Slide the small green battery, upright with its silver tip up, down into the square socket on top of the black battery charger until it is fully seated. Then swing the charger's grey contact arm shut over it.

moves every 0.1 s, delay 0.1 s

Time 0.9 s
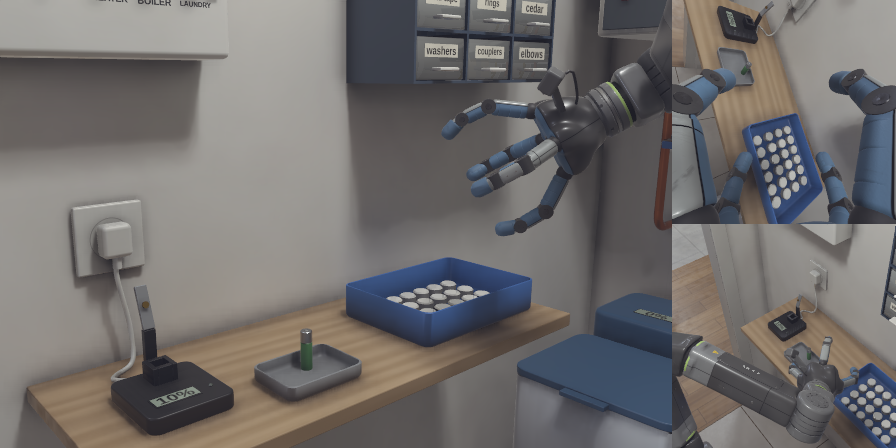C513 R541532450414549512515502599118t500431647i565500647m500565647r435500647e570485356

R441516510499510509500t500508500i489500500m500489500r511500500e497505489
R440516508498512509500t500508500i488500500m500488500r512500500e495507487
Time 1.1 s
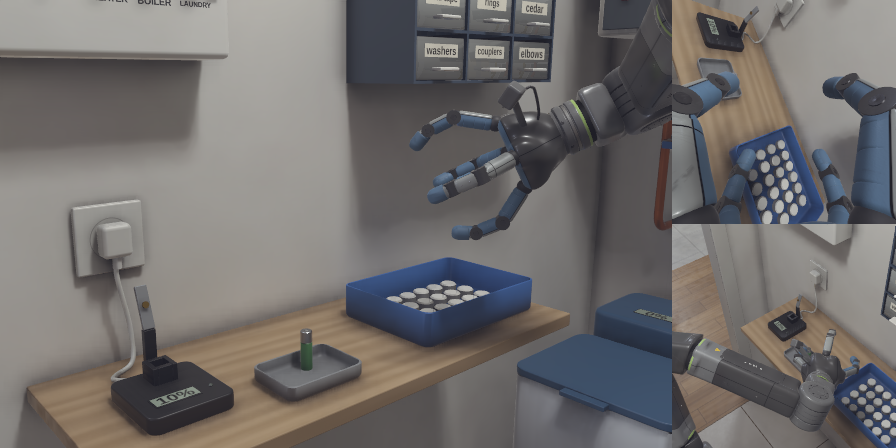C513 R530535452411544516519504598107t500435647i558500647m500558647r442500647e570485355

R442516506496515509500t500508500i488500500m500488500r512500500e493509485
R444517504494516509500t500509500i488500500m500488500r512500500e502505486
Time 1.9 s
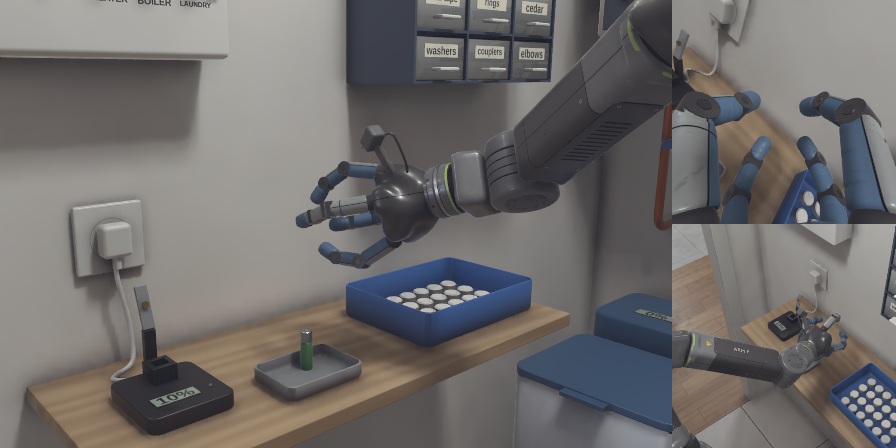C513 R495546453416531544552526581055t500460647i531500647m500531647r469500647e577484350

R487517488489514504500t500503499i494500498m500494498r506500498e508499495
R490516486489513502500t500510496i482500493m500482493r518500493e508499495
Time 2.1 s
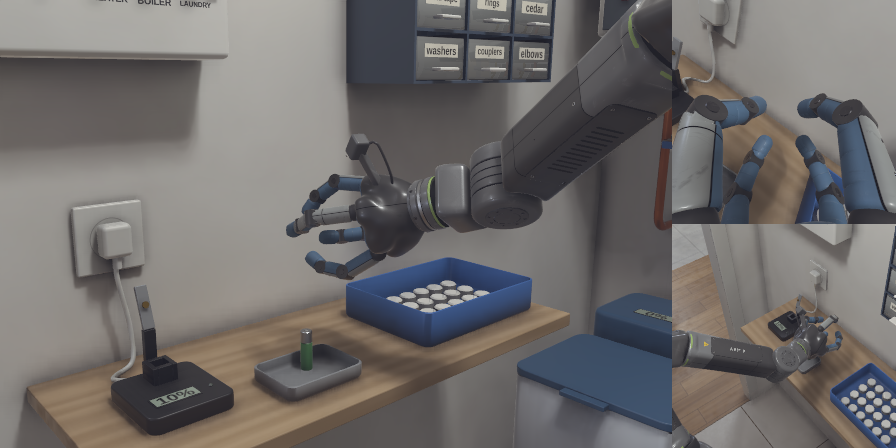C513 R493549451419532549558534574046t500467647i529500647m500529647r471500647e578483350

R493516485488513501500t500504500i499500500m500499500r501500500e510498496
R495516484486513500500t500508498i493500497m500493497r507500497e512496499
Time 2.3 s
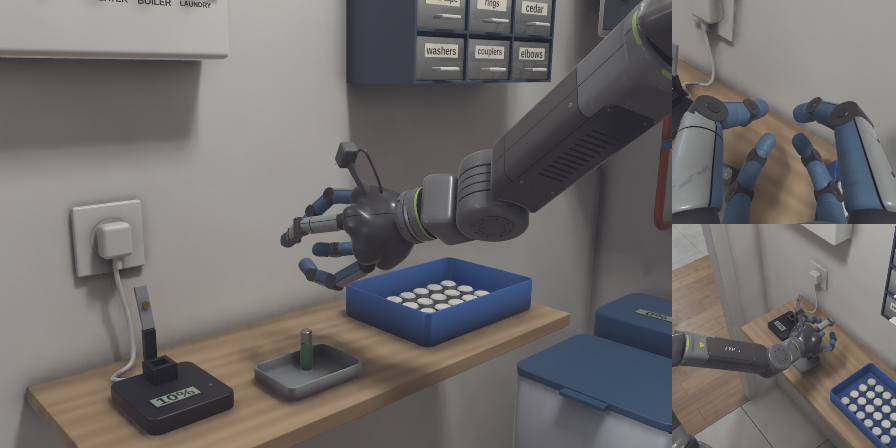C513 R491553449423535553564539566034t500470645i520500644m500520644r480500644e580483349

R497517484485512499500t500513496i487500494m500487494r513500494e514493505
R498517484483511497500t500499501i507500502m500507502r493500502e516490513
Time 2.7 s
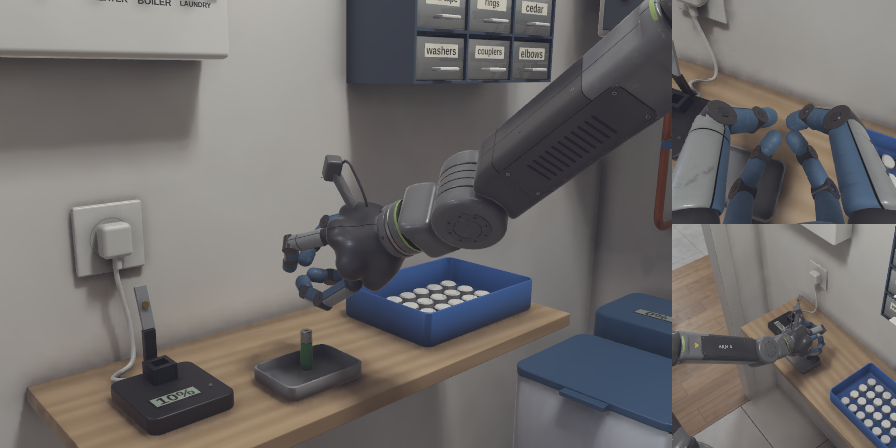C513 R490559443432548556573549547024t500477644i518500643m500518643r482500643e585481350

R500514486482505497500e516488529
R501511489485504498500e511491525
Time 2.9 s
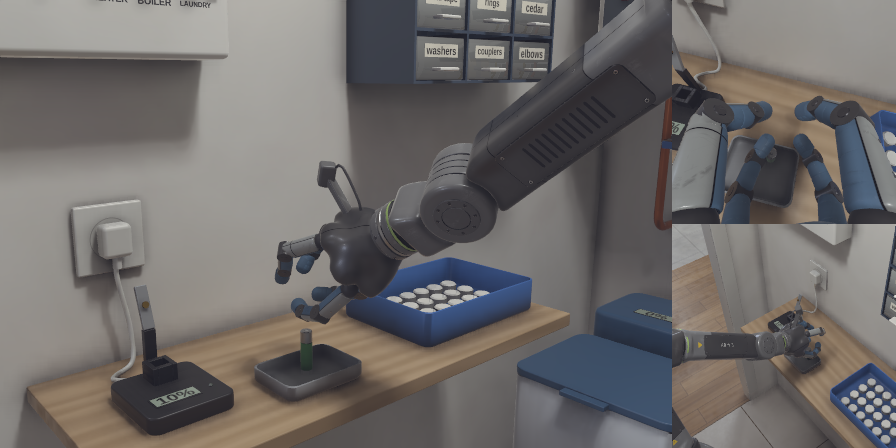C513 R490563440436556553577553537038t500472646i527500646m500527646r473500646e588478355

R501507493491503499500
R500504497
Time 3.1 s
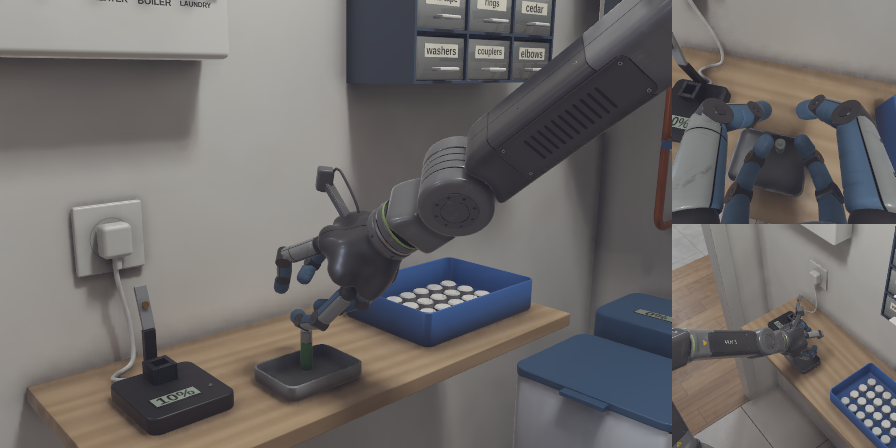C513 R490565437438561549578555530040t500472646i528500646m500528646r472500646e590477360

R500501499499500500500
R500500501
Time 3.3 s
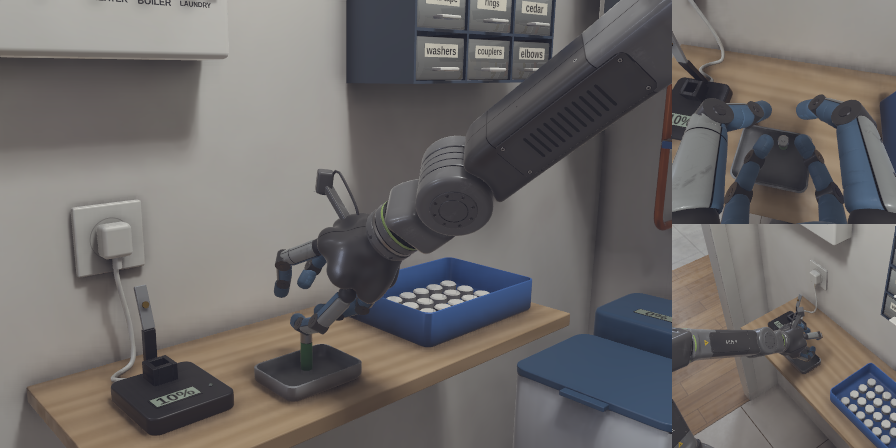C513 R490565437438562548578555529040t500472646i528500646m500528646r472500646e591476361

R500500500
hold
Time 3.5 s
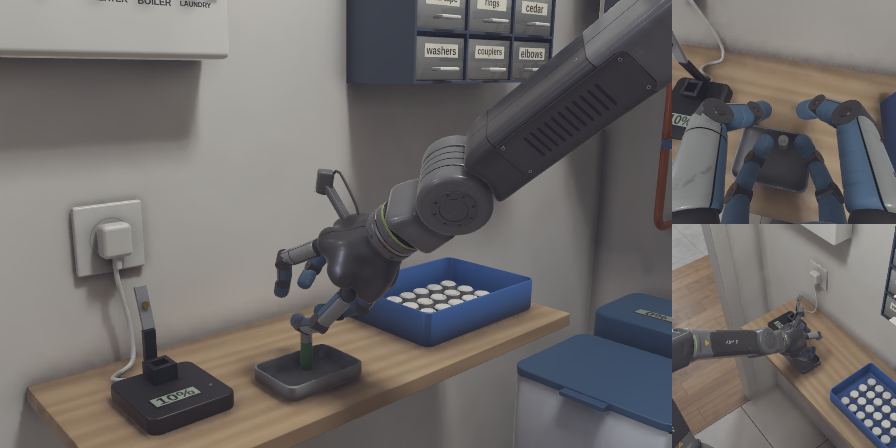C513 R490565437438562548578555529040t500472646i528500646m500528646r472500646e591476362

hold
R499505500
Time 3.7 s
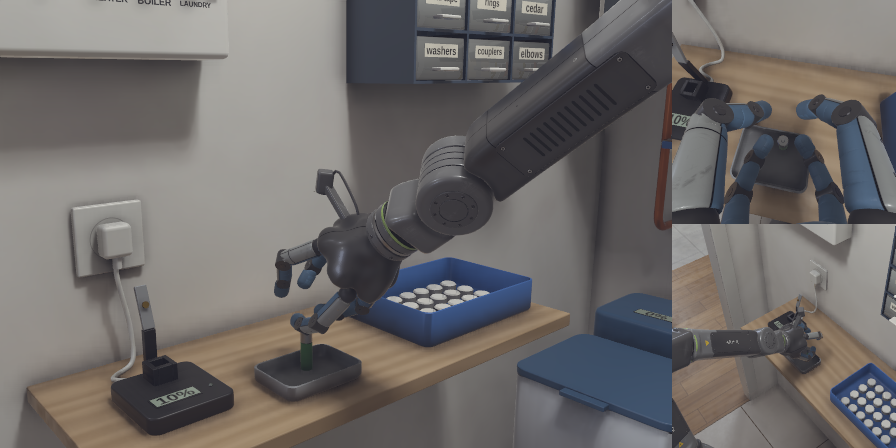C513 R490565437438562548578555529040t500472646i528500646m500528646r472500646e591476362

R499510500
R499515500
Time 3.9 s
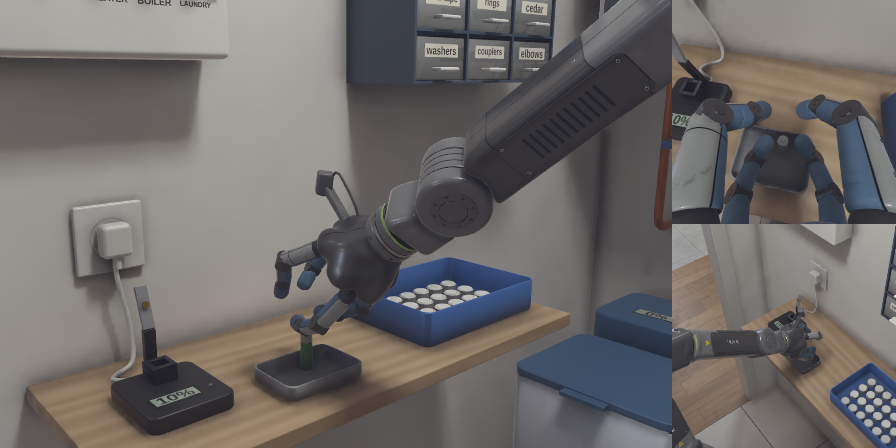C513 R490566437438562548578555529040t500472646i528500646m500528646r472500646e591476362

R500516500
R500515500
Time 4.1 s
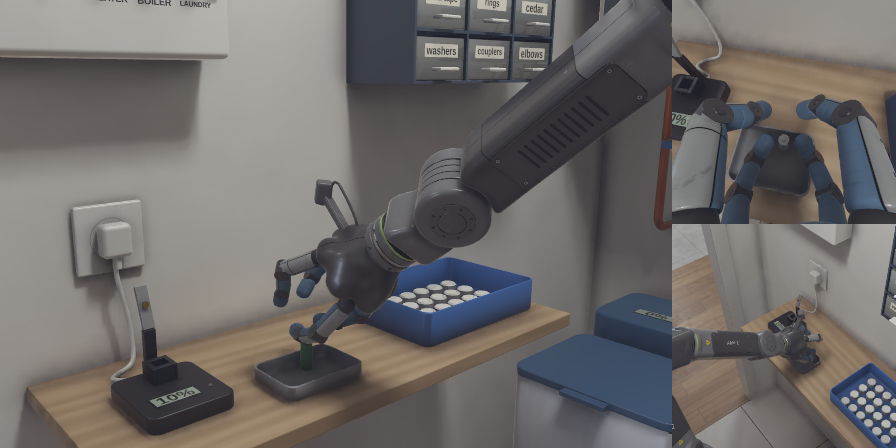C513 R490569437438562548578555529040t500472646i528500646m500528646r472500646e588477361

R500513499e492502502
hold
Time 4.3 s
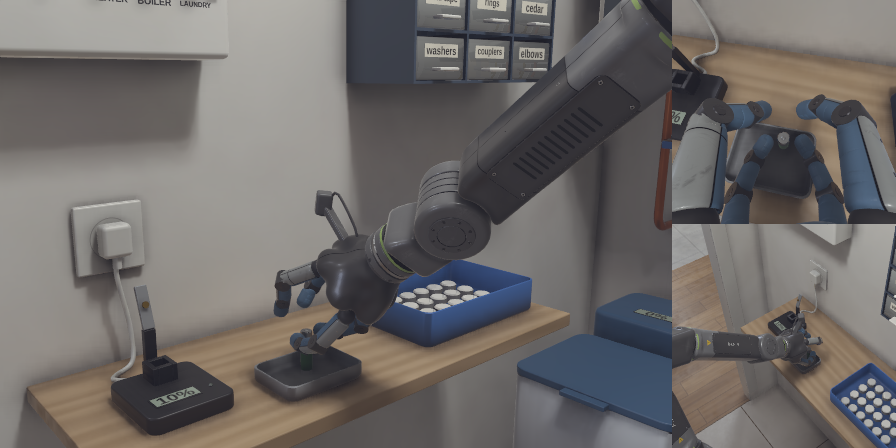C513 R490572437438562548578555529040t500472646i528500646m500528646r472500646e586477361

R500503500
hold
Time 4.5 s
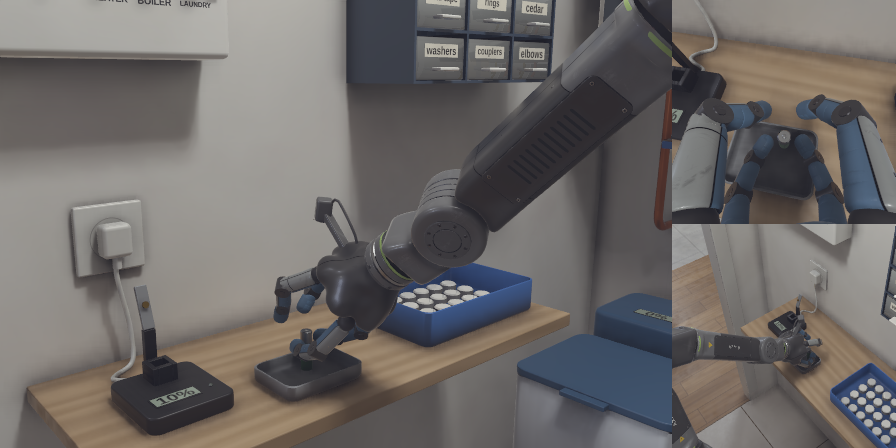C513 R490573437438562548578555529040t500472646i528500646m500528646r472500646e585478361

Rt500502500i498500500m500498500r502500500
R500500500t500508500i492500500m500492500r508500500
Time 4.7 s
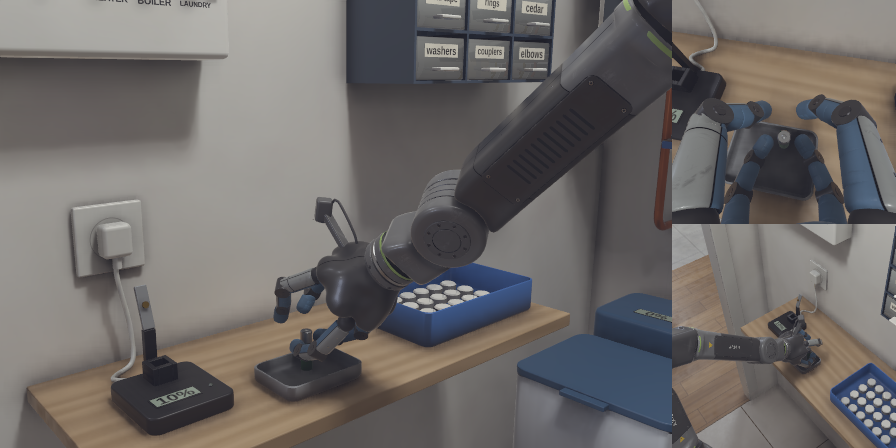C513 R490573437438562548578555529040t500472646i528500646m500528646r472500646e585478361

Rt500512500i488500500m500488500r512500500
Rt500503499i496500498m500496498r504500498
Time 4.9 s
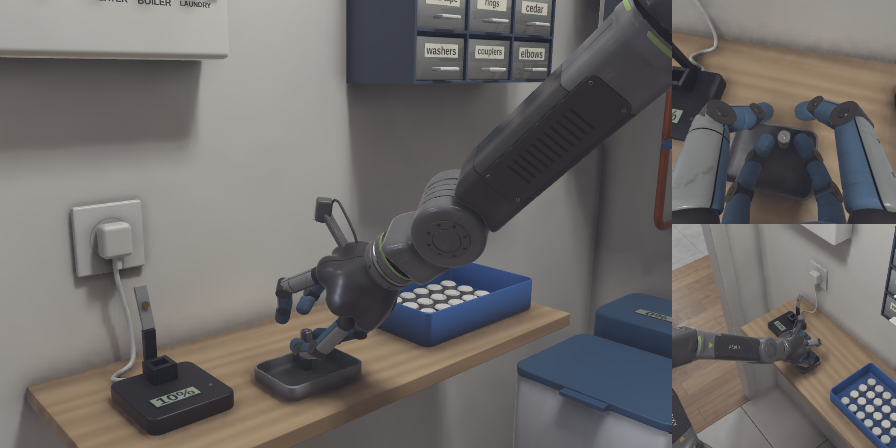C513 R490573437438562548578555529032t500476647i524500647m500524647r476500647e585477361

Rt500501500i499500500m500499500r501500500
Rt500503500i497500500m499500500r500501500
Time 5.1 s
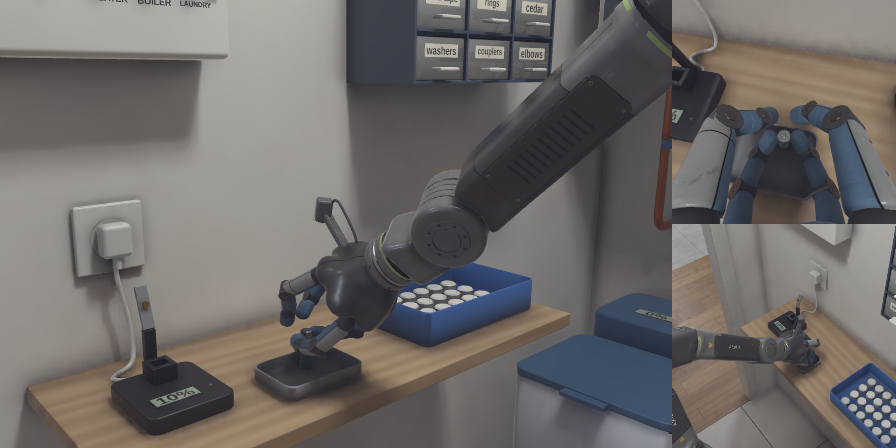C513 R490573437438562548578555529024t500480646i520500646m500520646r480500646e585477361

Rt500504499i495500499m500495499r505500499
Rt500505498i493500497m500492497r508500497
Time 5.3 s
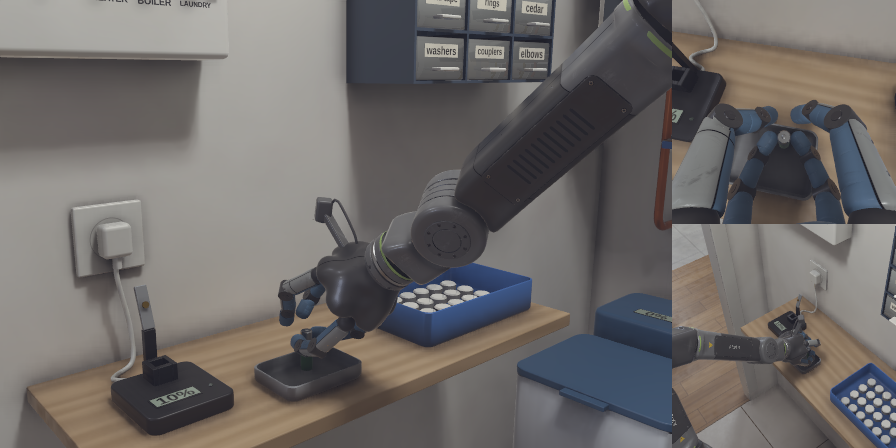C513 R490573437438562548578555529023t500482646i519500646m500521646r479500646e585477361

hold
Ri497500499
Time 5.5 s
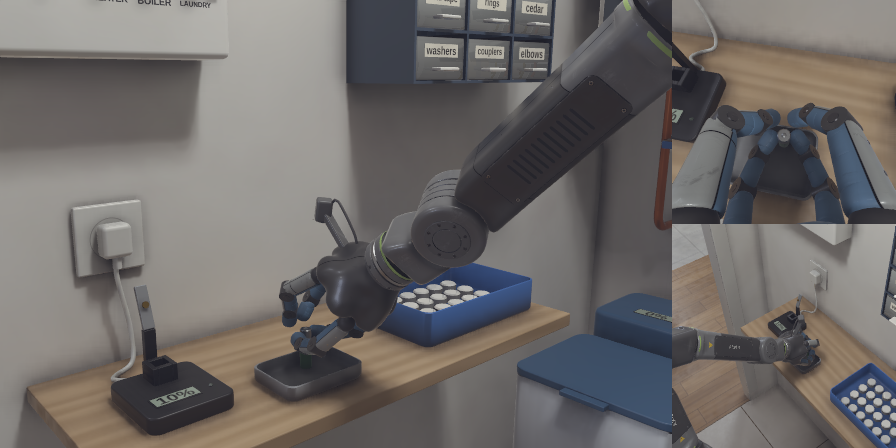C513 R490573437438562548578555529017t500484645i515500644m501518645r482499645e585477361

Rt500501500
Rm498496499r504502499
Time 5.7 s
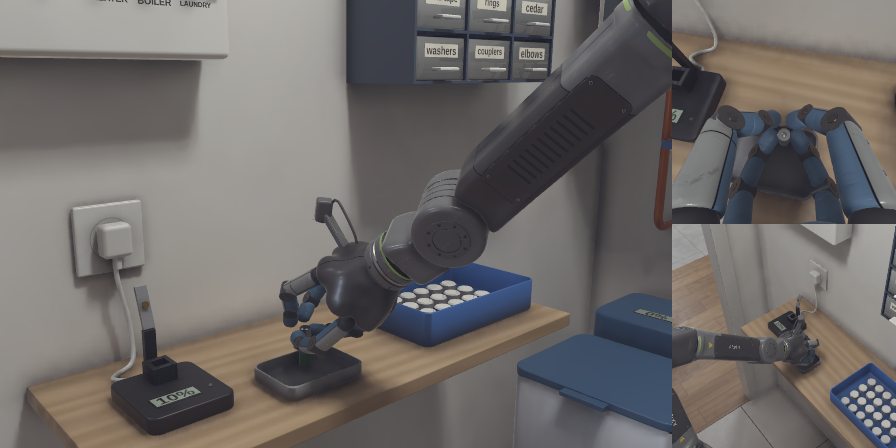C513 R490573437438562548578555529016t500485644i514500644m502517645r483498645e585477361

hold
hold
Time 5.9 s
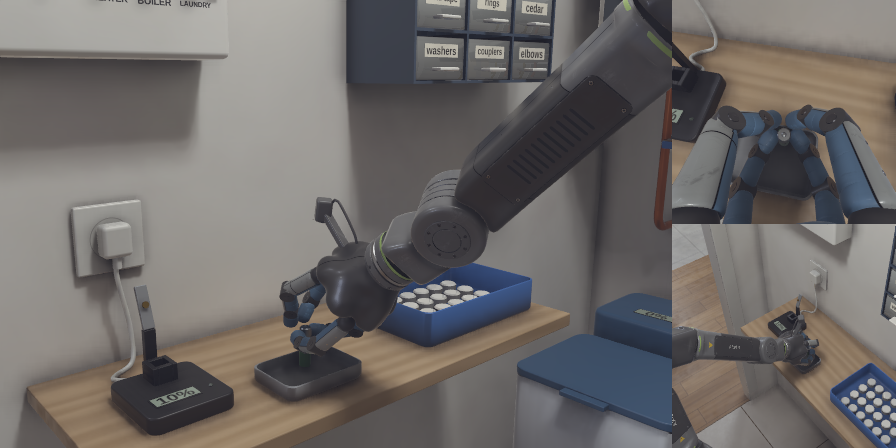C513 R490573437438562548578555529015t500485645i513500644m502517645r483498645e585477361

hold
hold
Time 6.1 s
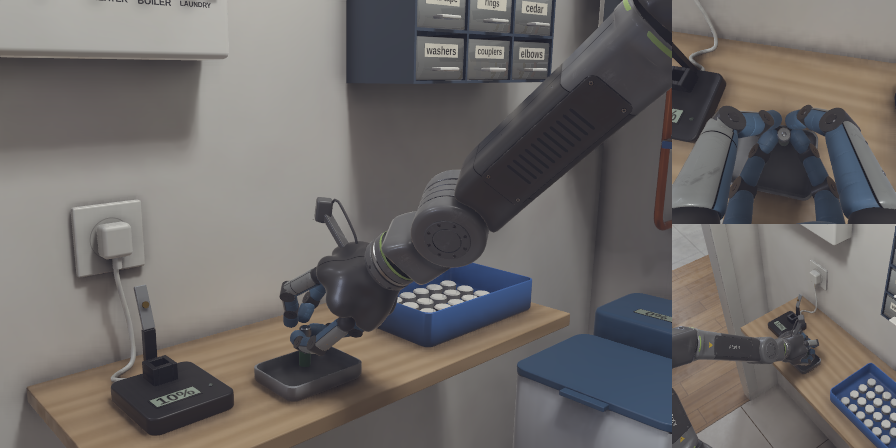C513 R490573437438562548578555529015t500485645i513500644m502517645r483498645e585477361

hold
hold
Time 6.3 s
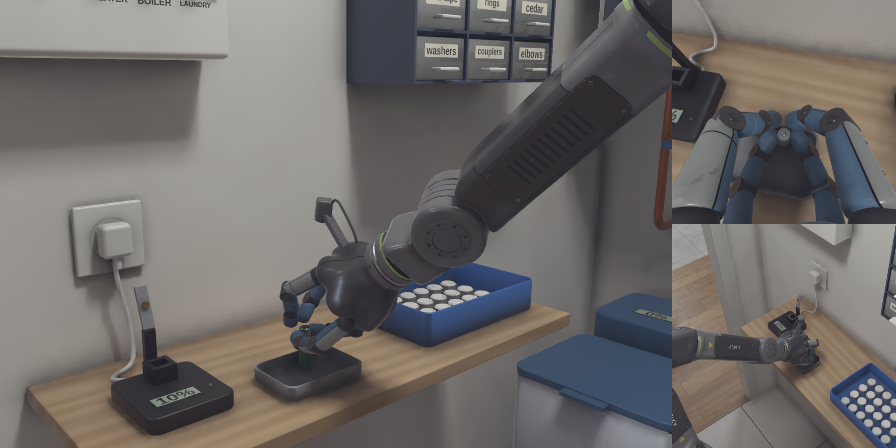C513 R490573437438562548578555529015t500485645i513500644m502517645r483498645e585477361

hold
hold
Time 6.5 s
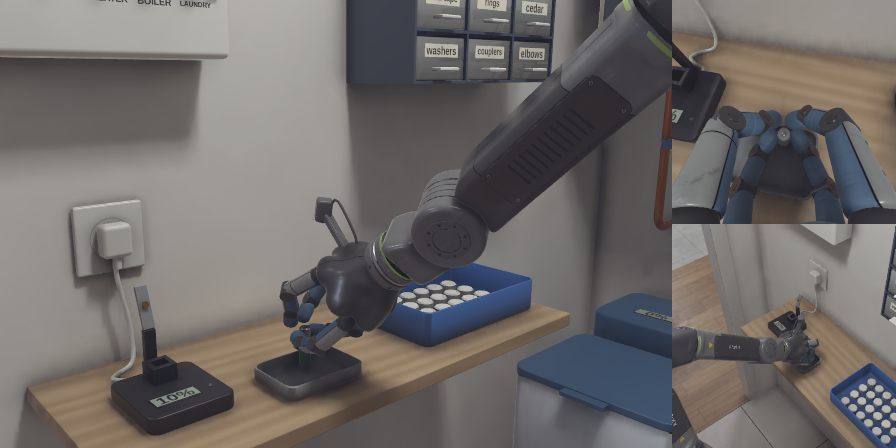C513 R490573437438562548578555529015t500485645i513500644m502517645r483498645e585477361

hold
hold
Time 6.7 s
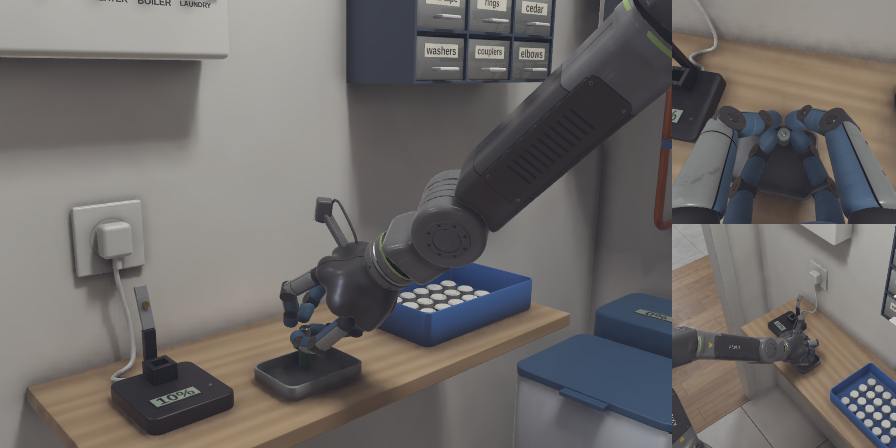C513 R490573437438562548578555529015t500485645i513500644m502517645r483498645e585477361

hold
hold
